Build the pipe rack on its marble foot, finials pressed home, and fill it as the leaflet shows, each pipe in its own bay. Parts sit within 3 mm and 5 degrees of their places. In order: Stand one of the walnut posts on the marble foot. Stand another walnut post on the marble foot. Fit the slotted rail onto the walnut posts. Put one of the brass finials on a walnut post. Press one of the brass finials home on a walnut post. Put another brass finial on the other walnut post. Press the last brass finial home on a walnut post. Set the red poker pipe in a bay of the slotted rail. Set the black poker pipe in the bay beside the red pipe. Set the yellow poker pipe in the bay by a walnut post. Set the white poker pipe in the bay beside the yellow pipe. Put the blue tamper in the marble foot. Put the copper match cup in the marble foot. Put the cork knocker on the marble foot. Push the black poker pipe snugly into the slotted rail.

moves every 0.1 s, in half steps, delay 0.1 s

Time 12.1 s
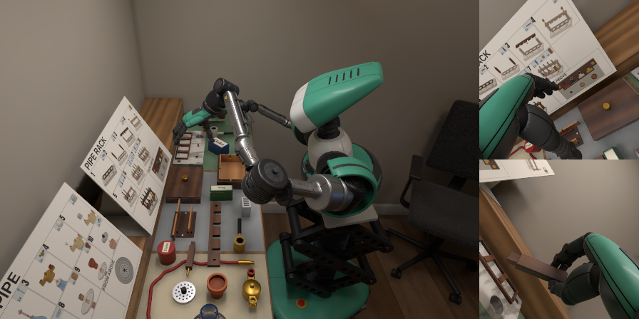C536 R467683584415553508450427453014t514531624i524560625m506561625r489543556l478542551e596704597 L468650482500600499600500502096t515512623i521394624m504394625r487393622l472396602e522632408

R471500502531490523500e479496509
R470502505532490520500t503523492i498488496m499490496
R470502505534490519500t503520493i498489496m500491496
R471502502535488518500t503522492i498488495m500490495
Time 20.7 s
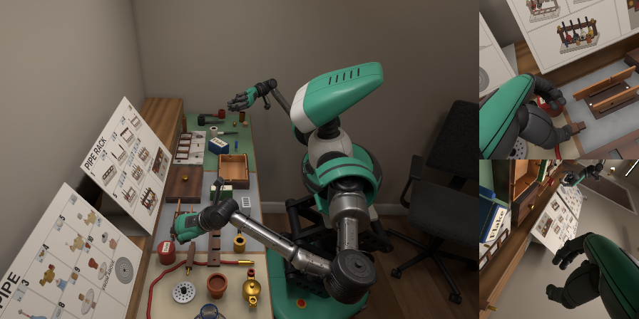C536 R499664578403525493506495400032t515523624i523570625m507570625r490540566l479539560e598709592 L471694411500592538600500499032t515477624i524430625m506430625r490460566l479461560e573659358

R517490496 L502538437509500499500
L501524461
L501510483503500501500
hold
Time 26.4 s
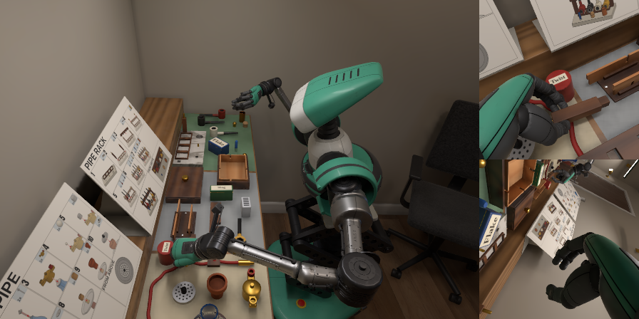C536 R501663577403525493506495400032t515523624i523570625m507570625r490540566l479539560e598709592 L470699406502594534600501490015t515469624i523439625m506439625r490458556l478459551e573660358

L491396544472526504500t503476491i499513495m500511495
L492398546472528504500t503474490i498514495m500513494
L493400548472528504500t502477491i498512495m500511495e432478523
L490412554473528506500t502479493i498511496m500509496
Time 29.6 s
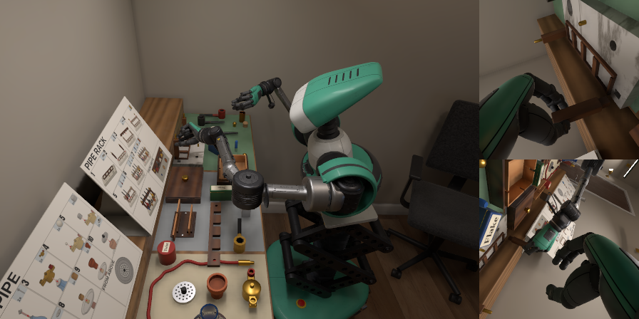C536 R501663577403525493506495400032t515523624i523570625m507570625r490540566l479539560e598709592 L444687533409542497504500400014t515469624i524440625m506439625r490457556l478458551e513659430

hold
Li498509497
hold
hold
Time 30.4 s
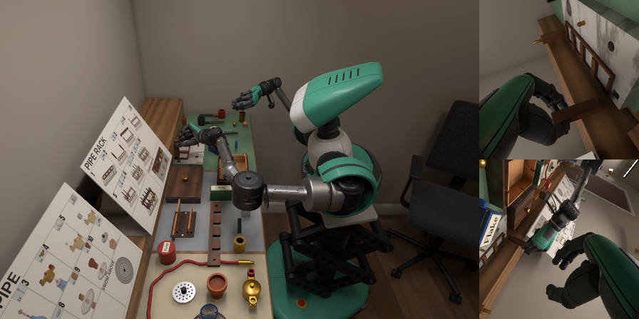C536 R501663577403525493506495400032t515523624i523570625m507570625r490540566l479539560e598709592 L444688532409542497503501400015t514469624i523439625m506439625r490457556l478458551e513660429

L507506500504504502500
L507510500
L503510501503502501500
L500512500
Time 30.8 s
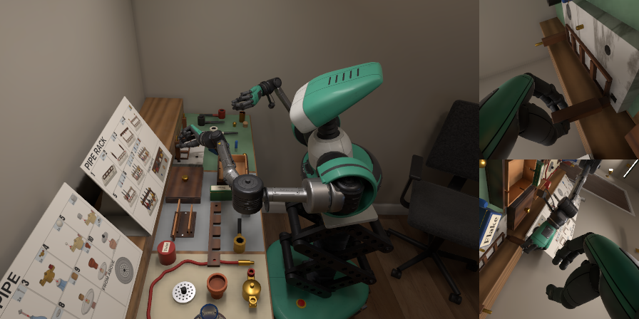C536 R501663577403525493506495400032t515523624i523570625m507570625r490540566l479539560e598709592 L445689533409541500501503400015t514469624i523439625m506439625r490457556l478458551e513662428

L500510500
L502512499
L502512499
L500512500
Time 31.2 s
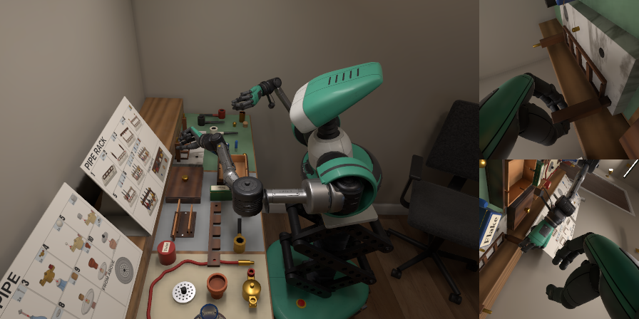C536 R501663577403525493506495400032t515523624i523570625m507570625r490540566l479539560e598709592 L445692533409541501501504400015t514469624i523439625m506439625r490457556l478458551e513664427

L500510500
L500510500
L500510500
L500512500
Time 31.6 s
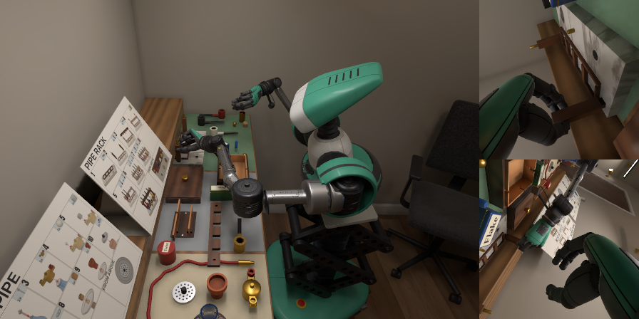C536 R501663577403525493506495400032t515523624i523570625m507570625r490540566l479539560e598709592 L445694533409541501501504400015t514469624i523439625m506439625r490457556l478458551e513666428

L500510500
L502506499
hold
L500502500
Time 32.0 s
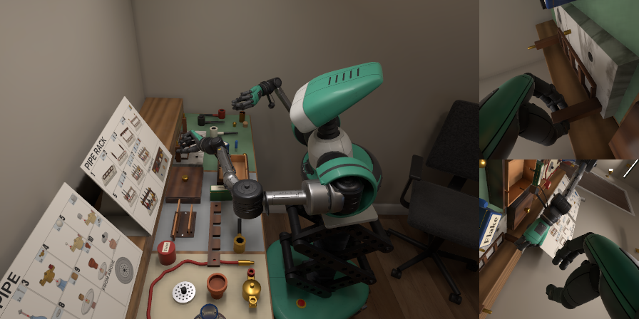C536 R501663577403525493506495400032t515523624i523570625m507570625r490540566l479539560e598709592 L445695533409541501501504400015t514469624i523439625m506439625r490457556l478458551e513667428

Lt503479493i498511496m500511495
Lt504476491i498513495m500512494
L500500500t504474490i498514495m500513494
Lm499513494
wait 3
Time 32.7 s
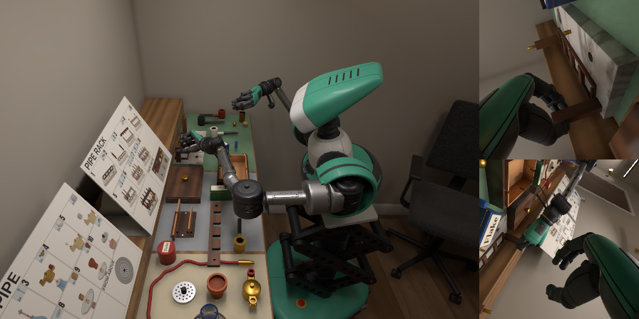C536 R501663577403525493506495400032t515523624i523570625m507570625r490540566l479539560e598709592 L445695533409541501501504400014t514469624i523440625m506439625r490457556l478458551e513667428

hold
L499500498t503481494i499509497m499509496
Lt501494499i500503499m500503499
Lt500501500i500499500m500499500
Lt500501500i500499500
Lt500501500i500498500m500498500
Lt500502500i500498500m500498500
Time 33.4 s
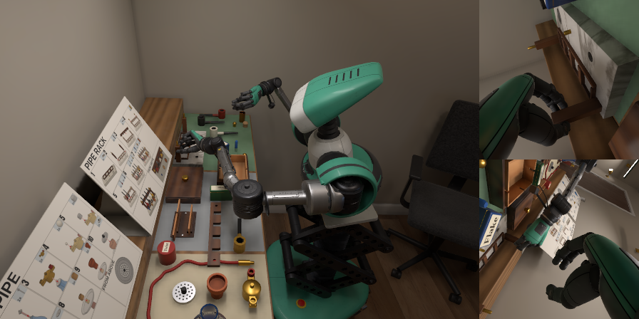C536 R501663577403525493506495400032t515523624i523570625m507570625r490540566l479539560e598709592 L445696533409541501501504400019t514471624i523437625m506437625r490457556l478458551e513667428

Lt501506500i500493500m500493500r500501502l500501502
Lr500502504l500501503
Lt501504500i500495500r501503505
Lr500501506l501501505
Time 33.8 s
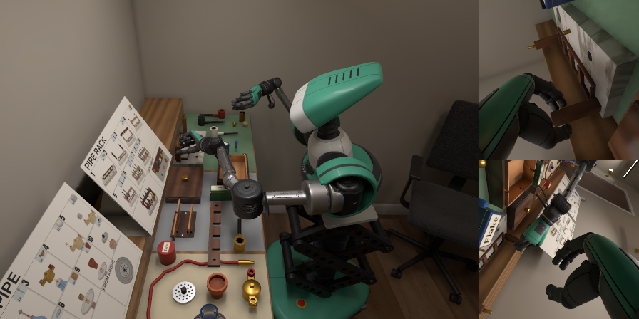C536 R501663577403525493506495400032t515523624i523570625m507570625r490540566l479539560e598709592 L445695533409541501501504400031t515477624i523431625m506430625r490459560l478460554e513667428

Rt500496500i500504500m500505500 L503498501r500500504
R498500494496500498500t500491500i500510500m500510500 L510494501r500500503l501501504
R497500488488498493500t500489500i500511500m500512500 L519490500r500500502
R495500477479496490500 L533480500r500500502l500500502
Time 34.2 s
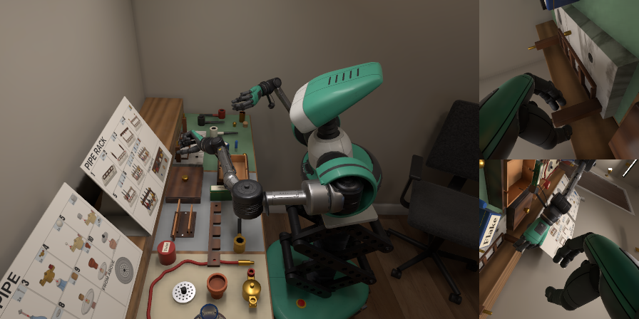C536 R500663576404527492506492401048t514516624i523579625m507579625r490540566l479539560e598709592 L446695533409541501501504400032t515477624i523430625m506430625r490459564l479461558e513666427

R493498471471494485500 L542470499r500500502l500500501
R493500464466494481500 L547456498t500499500
R492500462464492481500 L543452493499496498500
R490500459465490480500 L541452475501490494500
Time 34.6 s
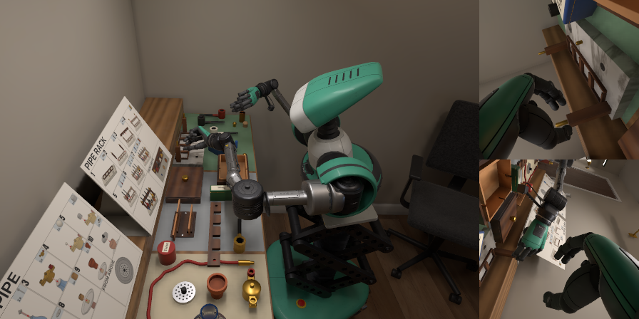C536 R499664569408535481508470405055t514512624i523582625m507583625r490540566l479539560e597709592 L455687532409541500501504400031t515476624i523430625m506430625r490459566l479461559e513663424

R490498459466488481500 L542458454502484489500
R489498457468488480500e494492509 L540466429502476482500e505472456
R489500457469486477500 L539470413502470477500e507472452
R490498456470484476500 L540472404504466476500e509476449
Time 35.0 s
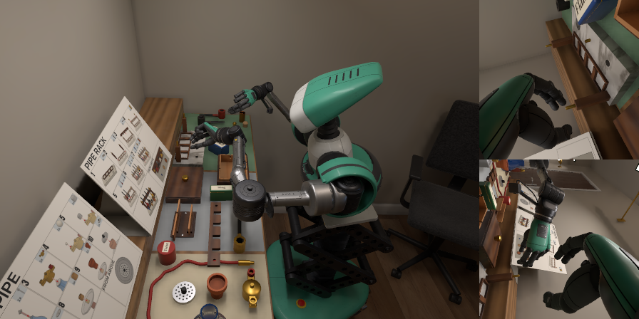C536 R497664560417542465509448415055t514512624i523582625m507583625r490540566l479539560e595707594 L463680519414550488516504401031t515476624i523430625m506430625r490459566l479461559e514658416

R489496454470484476500 L540474404505466475500e512480449
R488496453473482477500 L539474403505466475500
R488496453475480476500 L539472403505466475500
R489496450478478474500 L540474400508466476500
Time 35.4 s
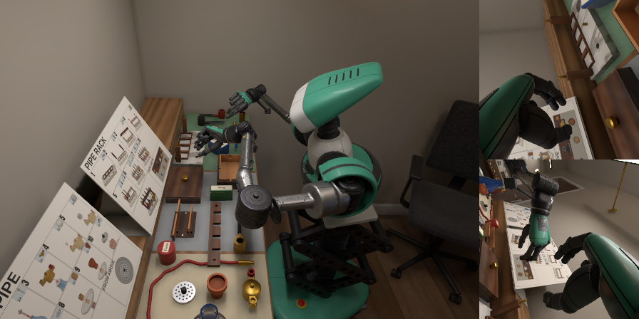C536 R495663550430547446509431428055t514512624i523582625m507583625r490540566l479539560e591705597 L472676499428564473538504408031t515476624i523430625m506430625r490459566l479461559e517655406

R489496447480478473500 L538474401511466476500
R489494447481478472500 L538476401512466478500e528488441
R488494446484476472500 L540476400512466478500e531486442
R490492444487476473500 L540474400513466480500e536488441
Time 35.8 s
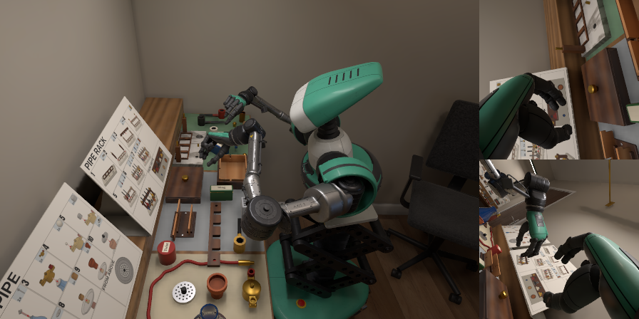C536 R494663537453552429504421439055t514512624i523582625m507583625r490540566l479539560e583699602 L481671477448577464561504420031t515476624i523430625m506430625r490459566l479461559e523653394

R489494443489476472500e447468518 L539476398513466480500e540494441
R490490440492474469500e437480505 L537472399516466480500
R491492439496474469500e427490495 L539474398516466480500
R492490436499474469500e427482495 L539476398517466482500
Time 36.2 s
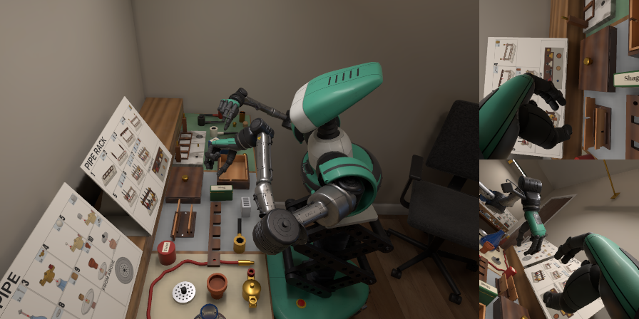C536 R493661526475555421498418443055t514512624i523582625m507583625r490540566l479539560e571694603 L489667459464586463575503434031t515476624i523430625m506430625r490459566l479461559e532653381

R493490435504476469500e428472496 L538474397518466484500
R495490434506476470500 L539474396521466484500
R496492431511478469500 L540476397521466484500
R495490429514480470500 L540476397520466487500
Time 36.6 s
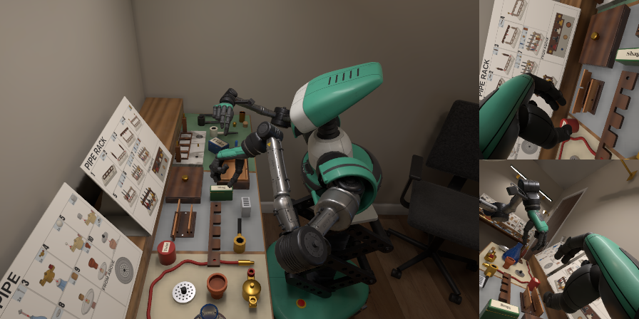C536 R493660513501562421491422438055t514512624i523582625m507583625r490540566l479539560e556689601 L497662439481593469588502453031t515476624i523430625m506430625r490459566l479461559e547653368

R497490430519482471500 L539474396521466489500
R499490429522484471500 L541474394522466490500
R501492428525486472500 L541474394523468492500
R501494428527490473500 L542476396523468495500
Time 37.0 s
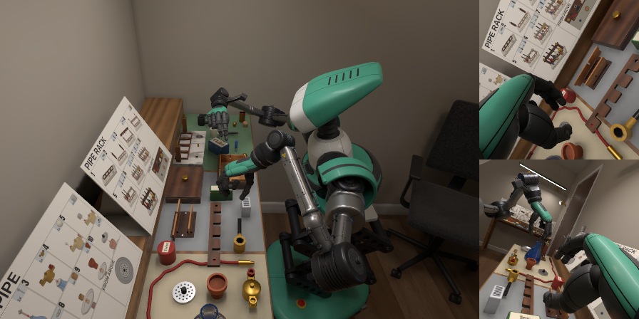C536 R494659500524570433484435426055t514512624i523582625m507583625r490540566l479539560e540685594 L505658419493598481597502475031t515476624i523430625m506430625r490459566l479461559e569654359

R502494437526492478500 L539478406521470496500
R501494461518496488500 L526486440514480496500
R500498486507500496500e488484493
L500498500
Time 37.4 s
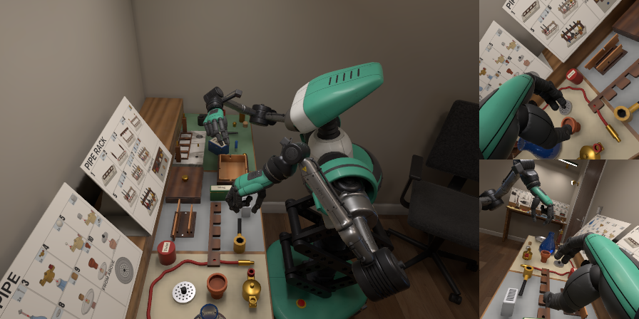C536 R494659491534576444481447417055t514512624i523582625m507583625r490540566l479539560e531680588 L511655406498600490599501489031t515476624i523430625m506430625r490459566l479461559e586653357

hold
hold
R502498482509500496500 L510496475504494499500
R503498457521500489500 L524488441513482498500e559504502
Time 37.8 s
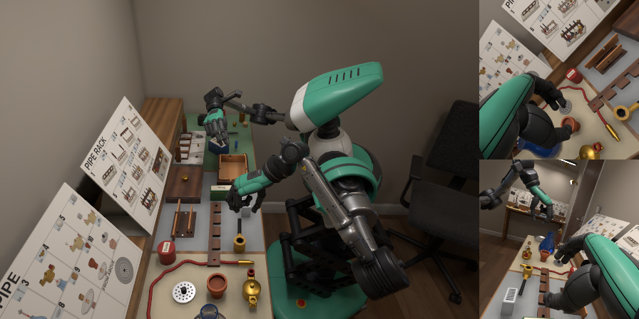C536 R494659491534576445480448417055t514512624i523582625m507583625r490540566l479539560e531679588 L511655406498600491599501490031t515476624i523430625m506430625r490459566l479461559e587653357

R503496438531502482500 L531484427515478497500
R502498434536506482500 L526486440513482498500
R503498436535508484500 L514492467508490497500
R501500440535512487500 L504496488
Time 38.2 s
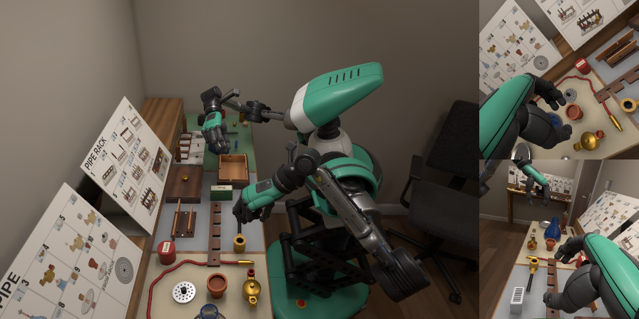C536 R495659479542582462473472408055t514512624i523582625m507583625r490540566l479539560e521670578 L516652394500600500600500502031t515476624i523430625m506430625r490459566l479461559e598654358

R501502442536516489500
R501502442535520491500
R502502444534522494500
R501502447532524498500e482440457
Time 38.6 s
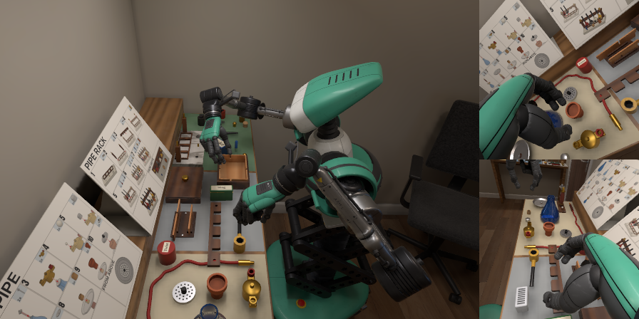C536 R495660468544587478460497408055t514512624i523582625m507583625r490540566l479539560e515660568 L516652394501600500600499502031t515476624i523430625m506430625r490459566l479461559e598654358

R501504450531526499500
R500504452530528502500
R499502455528530503500
R498502456525532505500
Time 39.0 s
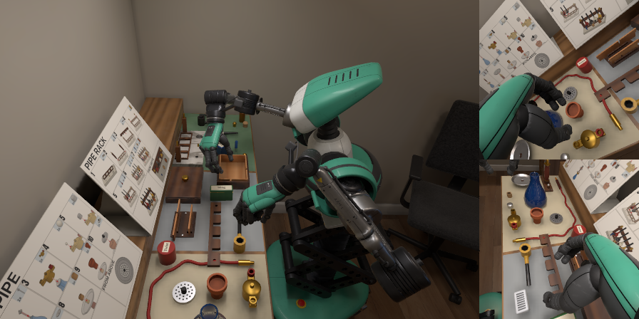C536 R495661459541591489444515419055t514512624i523582625m507583625r490540566l479539560e513649558 L516652394501600500600499502031t515476624i523430625m506430625r490459566l479461559e597654358

R496504457523532506500
R497504459523532509500
R497504462521534510500
R495502463518536512500
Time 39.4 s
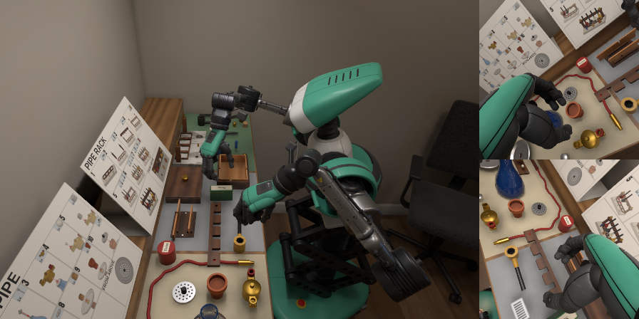C536 R494663450533594495424523440055t514512624i523582625m507583625r490540566l479539560e513640548 L516652394501600500600499502031t515476624i523430625m506430625r490459566l479461559e597654358

R494502466516536513500
R494500466515534516500
R495500467514534517500
R494500468512536518500e517462449
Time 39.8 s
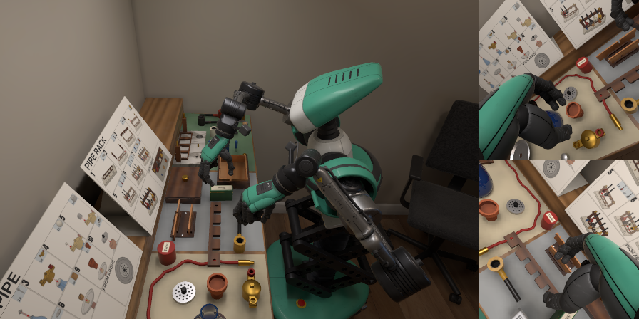C536 R492663444521598498409519462055t514512624i523582625m507583625r490540566l479539560e515633538 L516652394501600500600499502031t515476624i523430625m506430625r490459566l479461559e597654358

R493500471508536519500e519462452
R493498471506534520500e524458453
R494504473506532520500e524466453
R494510476506532520500
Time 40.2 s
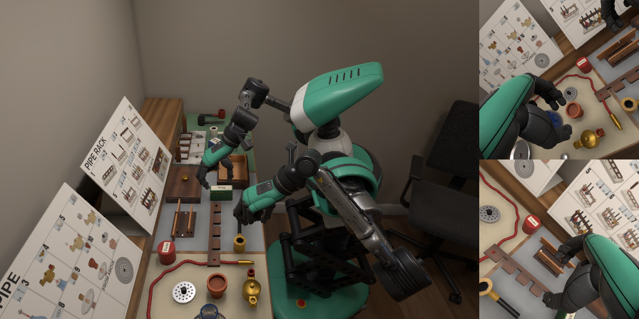C536 R490664438508600499401507485055t514512624i523582625m507583625r490540566l479539560e519625529 L516652394501600500600499502031t515476624i523430625m506430625r490459566l479461559e598654358

R494534480504526517500
R497564488502516511500
R497594495502506506500
R497610499
